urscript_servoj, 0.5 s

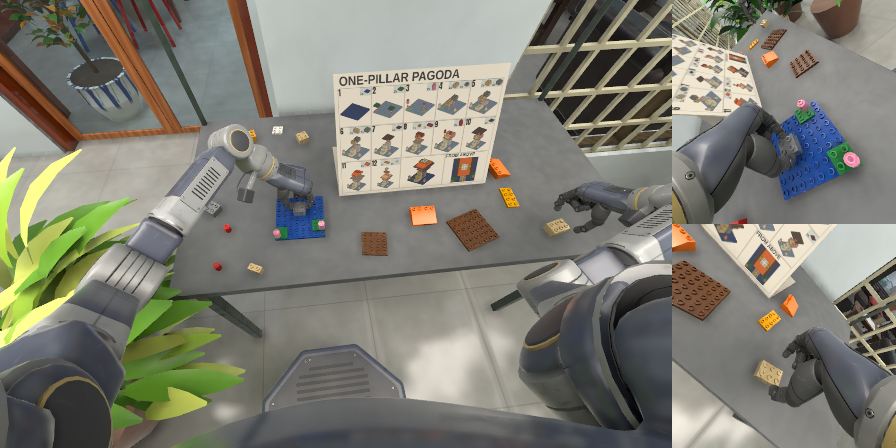R joints 59 46 13 55 27 -92 -78, 399 -617 56, -1 0 -100, 98 21 -1, 33, tips 15 14 124, 15 80 125, 6 44 74, -10 40 66, -22 39 60. L joints 20 50 -59 60 75 -76 -69, 526 37 33, 0 0 -100, 4 100 0, 14, tips 14 -26 124, 15 -67 125, 6 -45 63, -10 -43 56, -22 -41 51. Torso joints 539. Base. Camera 100 -9 645, 51 -6 -86, -12 -99 0
servoj([1.0231, 0.7986, 0.2229, 0.9515, 0.4726, -1.6118, -1.3567]) # right
rq_move(168) # right
set_thumb([0.015, 0.014, 0.124]) # right
set_index([0.015, 0.080, 0.125]) # right
set_middle([0.006, 0.044, 0.074]) # right
set_ring([-0.010, 0.040, 0.066]) # right
set_little([-0.022, 0.039, 0.060]) # right
servoj([0.3467, 0.8784, -1.0297, 1.0425, 1.3119, -1.3247, -1.1964]) # left
rq_move(217) # left
set_thumb([0.014, -0.026, 0.124]) # left
set_index([0.015, -0.067, 0.125]) # left
set_middle([0.006, -0.045, 0.063]) # left
set_ring([-0.010, -0.043, 0.056]) # left
set_little([-0.022, -0.041, 0.051]) # left
set_torso([0.539])
set_base([0.000, 0.000, 0.0000])

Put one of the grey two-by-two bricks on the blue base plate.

servoj([1.0214, 0.7993, 0.2225, 0.9516, 0.4723, -1.6113, -1.3547]) # right
set_index([0.014, 0.079, 0.125]) # right
set_little([-0.021, 0.039, 0.059]) # right
servoj([0.3632, 0.8848, -1.0613, 1.0476, 1.3329, -1.3122, -1.1955]) # left
rq_move(255) # left
set_thumb([0.017, -0.050, 0.116]) # left
set_index([0.019, -0.044, 0.117]) # left
set_ring([-0.010, -0.042, 0.056]) # left
set_little([-0.021, -0.041, 0.051]) # left
set_base([0.000, 0.000, 0.0001])
